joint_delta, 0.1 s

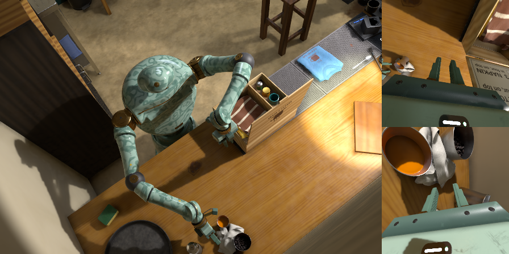R joints 101 29 -98 59 -126 52 -63, 793 -235 72, 67 6 -74, 74 1 68, 37. L joints 143 24 -109 97 -94 97 -142, 519 89 249, 18 0 -98, 0 100 0, 22. Torso joints 218. Base. Camera 1007 -249 1650, -43 16 -89, 60 79 -15

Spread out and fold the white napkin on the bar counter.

R481495514478500484537500 B500500500
